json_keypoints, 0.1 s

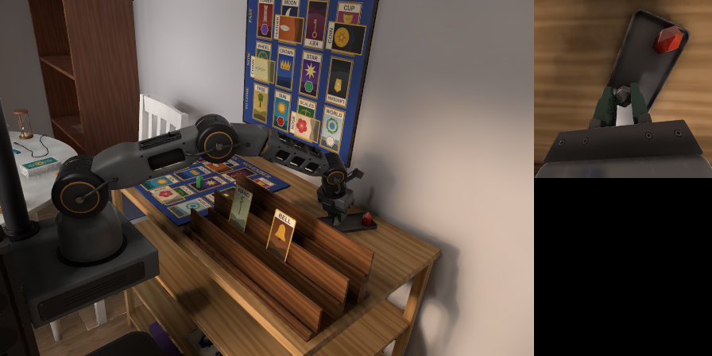R 701 -248 40, 41 5 -91, 13 -99 0, 23. Base. Camera -162 -832 635, 62 65 -44, 75 -66 6
{"arm": {"points": [652.1, -254.3, 149.9, 698.0, -226.6, 40.4, 703.5, -269.3, 40.3]}, "base": [0.0, 0.0, 0.000]}

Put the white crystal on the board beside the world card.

{"arm": {"points": [648.9, -252.2, 159.8, 696.1, -235.3, 50.3, 698.9, -255.4, 50.3]}, "base": [-0.1, 0.0, -0.001]}
